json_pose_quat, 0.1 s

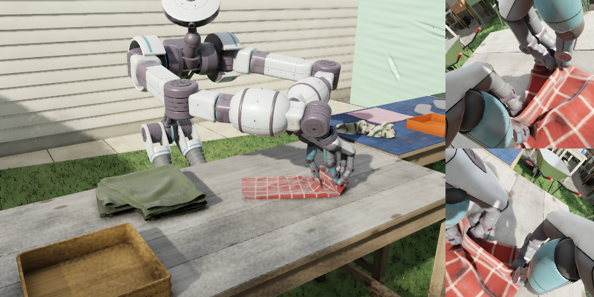R 905 126 854, 0 -1 -100, 10 99 -1, 0, tips 22 57 152, 30 74 153, 6 59 152. L 790 166 820, 1 1 -100, -64 -77 -1, 0, tips 23 -50 151, 31 -70 154, 6 -71 154. Base. Camera 1739 -795 1383, -81 48 -33, 51 86 -2
{"right": {"position": [0.905, 0.126, 0.854], "rotation": [0.001, -0.052, -0.999, 0.005], "gripper": 0.000, "thumb": [0.022, 0.057, 0.152], "index": [0.030, 0.074, 0.153], "middle": [0.006, 0.059, 0.152]}, "left": {"position": [0.790, 0.166, 0.820], "rotation": [0.004, -0.940, 0.340, -0.001], "gripper": 0.000, "thumb": [0.023, -0.050, 0.151], "index": [0.031, -0.070, 0.154], "middle": [0.006, -0.071, 0.154]}, "base": [0.000, 0.000, 0.000]}

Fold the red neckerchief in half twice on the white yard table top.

{"right": {"position": [0.905, 0.125, 0.858], "thumb": [0.025, 0.083, 0.139], "index": [0.029, 0.059, 0.148], "middle": [0.006, 0.054, 0.149]}, "left": {"position": [0.790, 0.166, 0.831], "rotation": [0.003, -0.940, 0.340, 0.000], "thumb": [0.025, -0.073, 0.141], "index": [0.029, -0.053, 0.147], "middle": [0.006, -0.063, 0.150]}}
